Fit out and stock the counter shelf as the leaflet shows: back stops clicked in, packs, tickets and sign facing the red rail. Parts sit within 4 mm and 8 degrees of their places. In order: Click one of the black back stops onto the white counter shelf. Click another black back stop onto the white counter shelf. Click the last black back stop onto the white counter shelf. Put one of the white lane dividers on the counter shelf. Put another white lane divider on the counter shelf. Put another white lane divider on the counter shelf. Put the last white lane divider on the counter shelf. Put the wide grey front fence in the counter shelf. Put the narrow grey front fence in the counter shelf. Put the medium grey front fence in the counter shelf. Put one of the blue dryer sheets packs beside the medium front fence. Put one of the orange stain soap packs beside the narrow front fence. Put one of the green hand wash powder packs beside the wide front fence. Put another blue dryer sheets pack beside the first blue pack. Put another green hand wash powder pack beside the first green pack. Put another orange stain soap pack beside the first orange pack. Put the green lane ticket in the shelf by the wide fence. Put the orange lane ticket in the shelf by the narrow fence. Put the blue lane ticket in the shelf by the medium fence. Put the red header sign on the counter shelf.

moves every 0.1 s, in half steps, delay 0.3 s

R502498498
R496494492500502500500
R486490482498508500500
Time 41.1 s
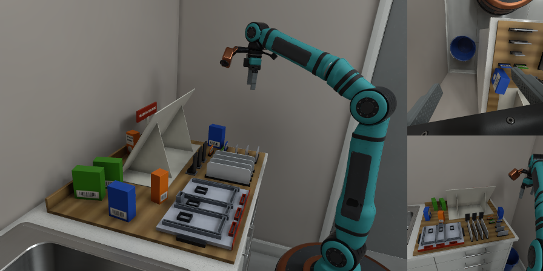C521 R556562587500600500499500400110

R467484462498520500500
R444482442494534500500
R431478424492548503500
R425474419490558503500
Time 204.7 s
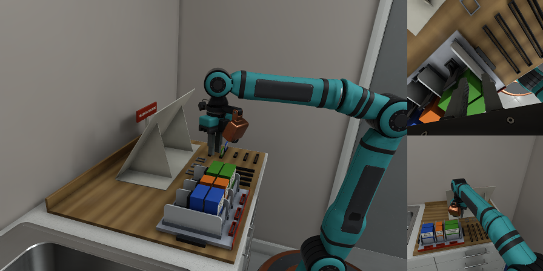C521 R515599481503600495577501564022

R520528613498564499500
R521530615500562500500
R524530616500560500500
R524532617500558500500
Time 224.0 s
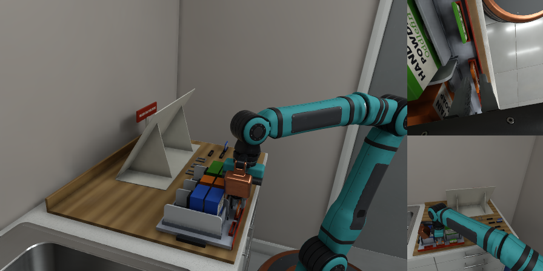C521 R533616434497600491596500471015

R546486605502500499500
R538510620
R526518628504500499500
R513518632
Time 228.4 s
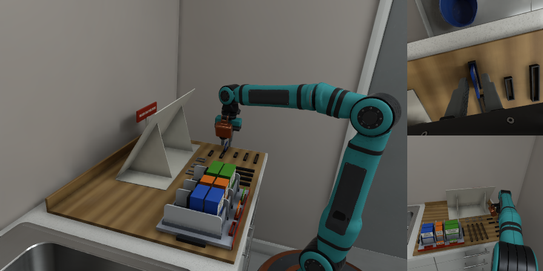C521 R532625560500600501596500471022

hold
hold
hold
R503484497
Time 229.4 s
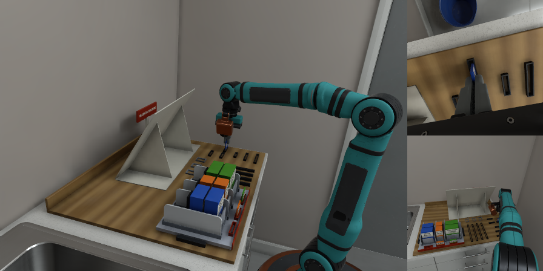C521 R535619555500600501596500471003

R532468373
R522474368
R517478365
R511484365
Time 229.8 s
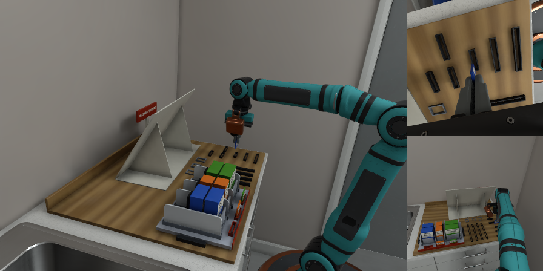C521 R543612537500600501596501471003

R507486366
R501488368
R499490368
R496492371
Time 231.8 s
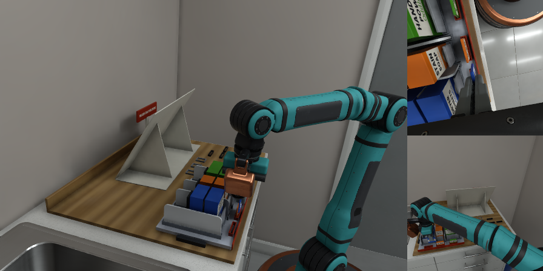C521 R529611418500600501596500471003

hold
hold
hold
hold
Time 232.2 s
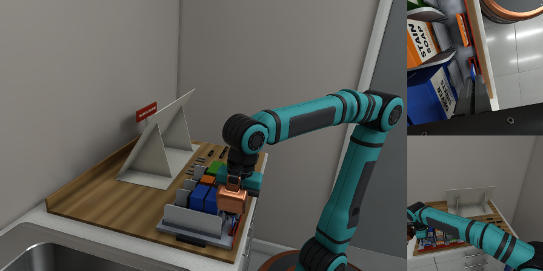C521 R527616415500600501596500471003

hold
hold
R501498504
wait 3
R502504501
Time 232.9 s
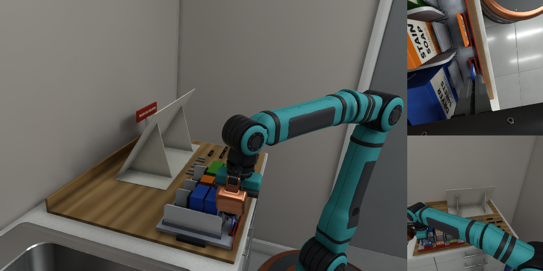C521 R527616416500600500596500471003

R503512503
R503520503
R502522501
R502520499
R502512499
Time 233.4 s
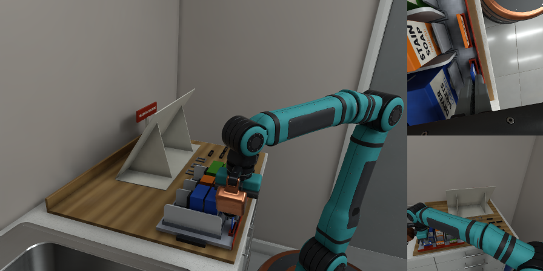C521 R527618416500600501596500471003

R502504501
R502500501
hold
hold
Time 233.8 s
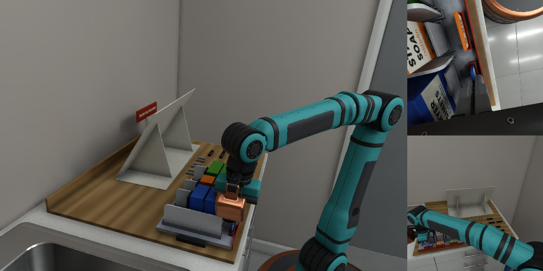C521 R527621416500600501596500471003

R502498501500500500512
hold
hold
hold
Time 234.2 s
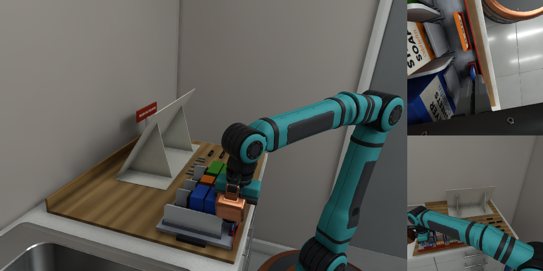C521 R527621416500600500596500471009

R500488500
R500474500
R501444502
R502412506
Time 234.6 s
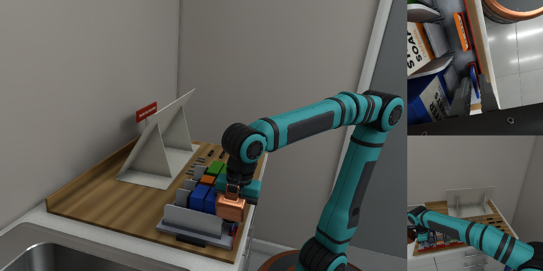C521 R527620416500600500596500471015

R497386511
R491372519
R483372532502498499513
R473378550
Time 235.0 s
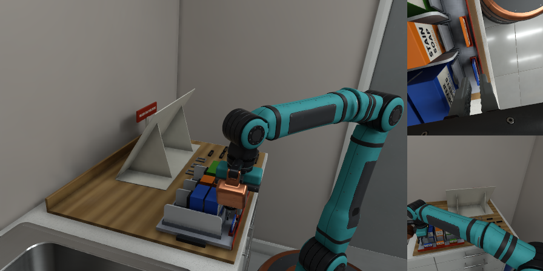C521 R527607417500600500596500471015

R463392572
R454410591
R448430605502502499500
R445450617504502499500
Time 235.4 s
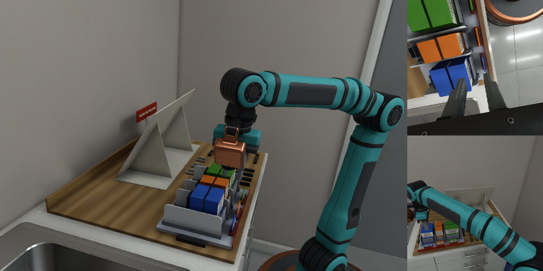C521 R522584425500600501596500472028

R445462623504500499500
R444472626506500498500
R447476627506500498500
R447476629508500500500
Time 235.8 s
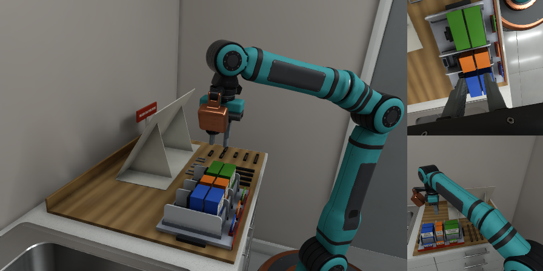C521 R510573448501600501596500471028

R450472630508500500500
R452472632508500500500
R454470631508500498500
R454470631508500498500
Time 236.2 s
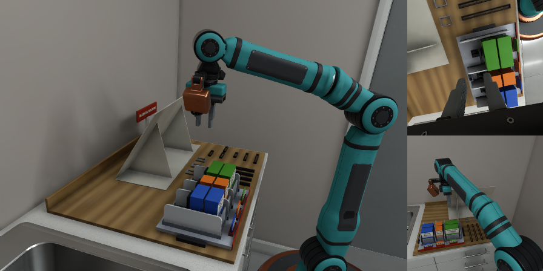C521 R502568469502600505596500471028

R452472630508500498500
R452474630508500500500
R449476628508500500500
R447480629508500498500
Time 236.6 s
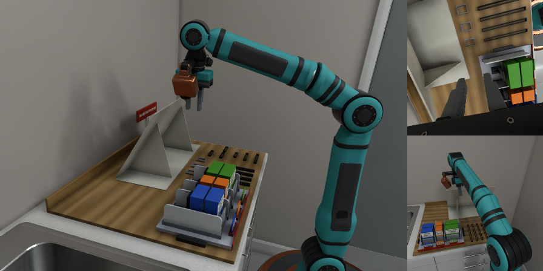C521 R493563493503600508596499471028

R441486629508500498500
R436492626508500498500
R432498621508500500500
R429506618508500498500
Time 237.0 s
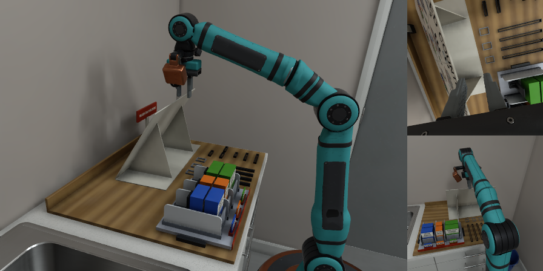C521 R481559520504599512596500471028

R424514613506500498500
R418524609506500498500
R416534603506500500500
R417542597506500500500
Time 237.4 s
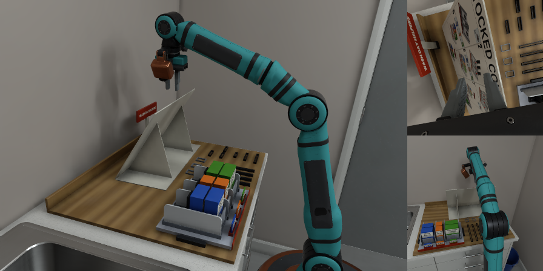C521 R467560542505599516596500471028

R418550588
R423558578
R437560561502500499500
R457558543
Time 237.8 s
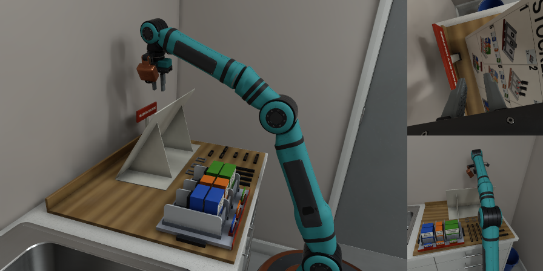C521 R453568558505598518596500471028

R474548523
R488536510
R496522501
hold
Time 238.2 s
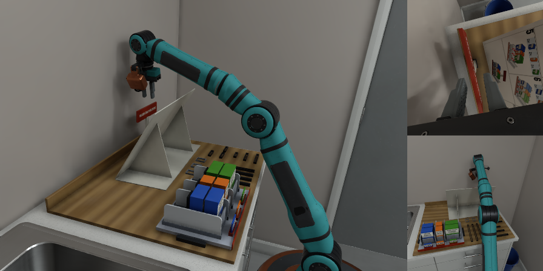C521 R443579568506598518596500471028

hold
hold
hold
hold
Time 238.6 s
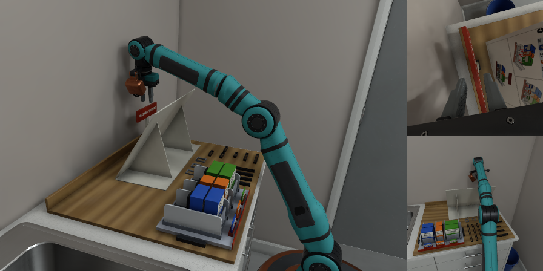C521 R442582568506598519596500471028

hold
R503496495
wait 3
R501508498
R501520498
R503536497
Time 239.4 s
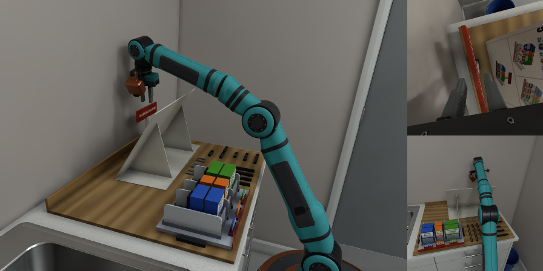C521 R442582568506598519596500471028

R503546497
R503546497
R501540498
R501528498
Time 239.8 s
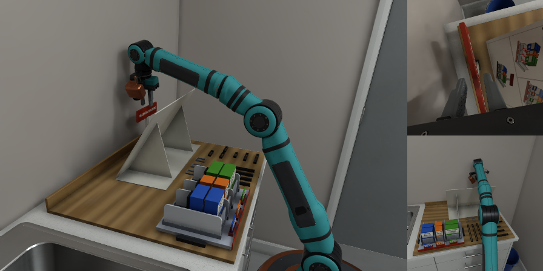C521 R442589568506598519596500471028

R501518498
hold
hold
hold
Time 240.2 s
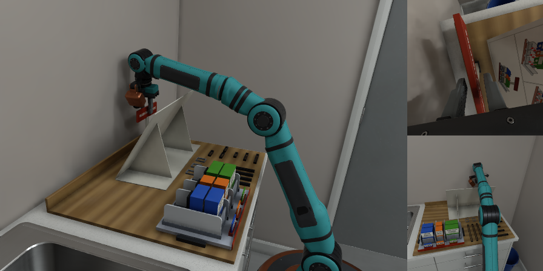C521 R442596568506598519596500471028

R502498499502500499472
hold
hold
hold
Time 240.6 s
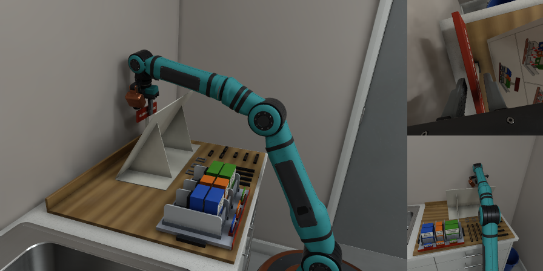C521 R442596568506598519596500471013

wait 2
R503480497
R503460495
R500436479
R497426455
